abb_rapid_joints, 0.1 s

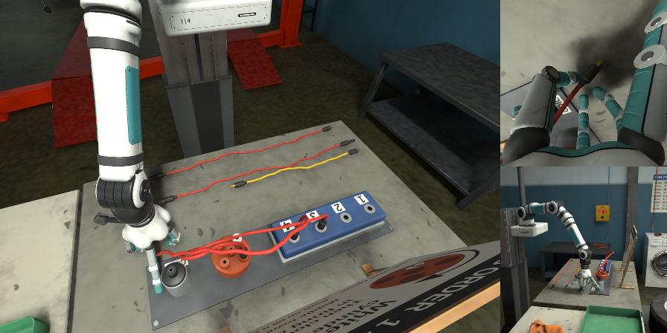R joints 26 75 70 -3 38 -126, 596 -274 29, -6 -1 -100, -21 98 0, 33, tips 0 -24 146, 113 -37 129, 14 20 146, -14 20 147, -112 -37 130. Torso joints 894. Base. Camera 930 -163 637, -61 26 -75, 36 93 2
MoveAbsJ [26.2,75.5,69.9,-3.4,37.6,-125.8], vmax, fine, tool0;
g_MoveTo 32.8;
Set_thumb [0.0,-24.3,146.3];
Set_index [112.8,-36.7,129.2];
Set_middle [14.4,19.7,146.5];
Set_ring [-14.4,19.9,146.9];
Set_little [-112.4,-36.8,129.6];
Set_torso [893.9];
Set_base [0.0,0.0,0.0];

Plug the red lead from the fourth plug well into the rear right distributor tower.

MoveAbsJ [27.2,75.4,70.3,-3.5,37.2,-126.7], vmax, fine, tool0;
g_MoveTo 31.9;
Set_thumb [0.0,-23.5,146.3];
Set_index [112.6,-36.7,129.6];
Set_middle [14.4,18.8,146.5];
Set_ring [-14.4,19.7,146.9];
Set_little [-112.8,-36.8,129.3];
Set_base [-0.1,0.0,0.0];
